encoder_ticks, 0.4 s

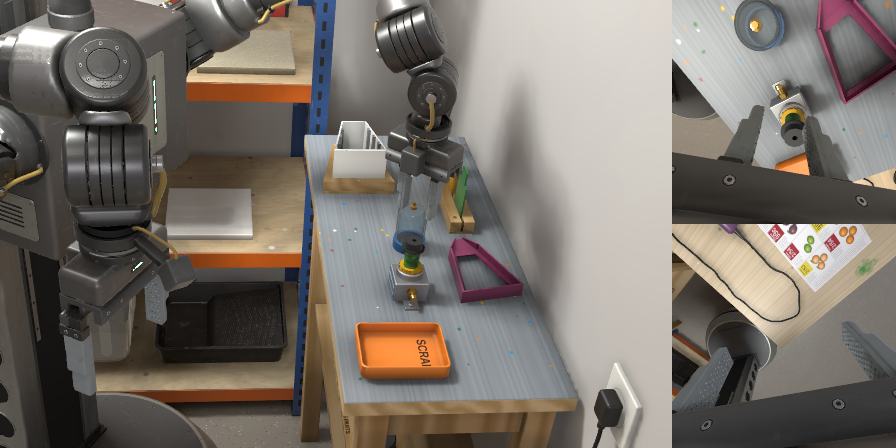R joints -19 142 25 97 -78 47 124, 451 -452 291, 0 0 -100, 0 -100 0, 110. L joints 126 18 -126 96 -63 32 -116, 550 182 139, 0 0 -100, 98 -20 0, 40. Torso joints 648. Base. Camera 905 -1029 926, -31 77 -55, 91 42 7
1827,3666,2336,3154,1165,2584,3457,110,3485,2249,613,3142,1334,2409,725,40,648,0,0,2048

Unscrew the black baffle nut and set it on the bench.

1827,3667,2337,3154,1165,2585,3457,110,3471,2167,555,3098,1429,2424,252,40,648,0,0,2048
